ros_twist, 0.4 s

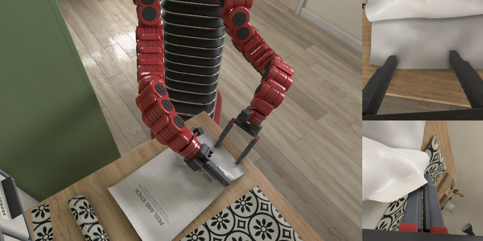R 729 227 857, 30 78 -55, -4 58 81, 2. L 608 230 815, 61 -40 -68, -55 -83 0, 80. Camera 1039 149 1595, -56 -11 -82, -19 98 0

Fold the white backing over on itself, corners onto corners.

right_twist: {linear: {x: 0.023, y: -0.015, z: -0.010}, angular: {x: -0.01, y: -0.04, z: -0.03}}
right_gripper: {position: 0.000}
left_twist: {linear: {x: 0.000, y: 0.000, z: 0.000}, angular: {x: 0.00, y: 0.00, z: 0.00}}
left_gripper: {position: 0.080}
